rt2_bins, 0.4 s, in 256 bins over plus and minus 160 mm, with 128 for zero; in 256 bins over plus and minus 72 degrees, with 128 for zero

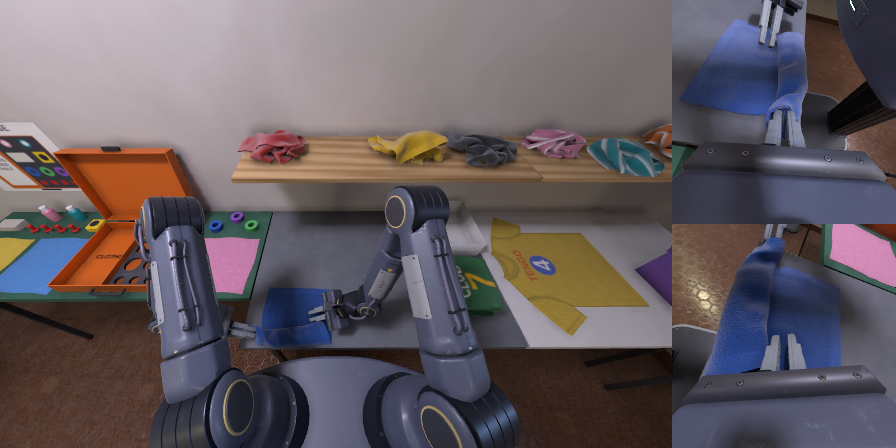R 320 76 22, 5 74 -67, 92 22 31, 11. L 262 262 36, 0 -79 -62, -99 -7 8, 7. Base. Head 0 48. Camera 52 1 771, 67 0 -74, 0 -100 0

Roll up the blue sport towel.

0 128 128 128 128 128 128 230 128 129 128 128 128 128 198 128 128 128 128 128
